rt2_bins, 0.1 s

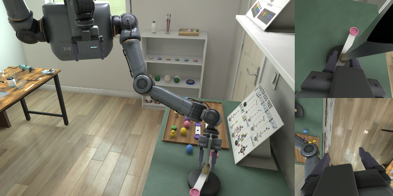R 316 55 522, 0 0 -100, 0 -100 0, 94. L 618 498 108, 57 -30 -77, -46 -89 0, 41. Base. Camera 1252 144 816, -87 14 -48, 17 99 -1

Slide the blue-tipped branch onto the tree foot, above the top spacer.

0 128 128 128 128 128 128 0 127 129 129 128 128 128 144 128 128 128
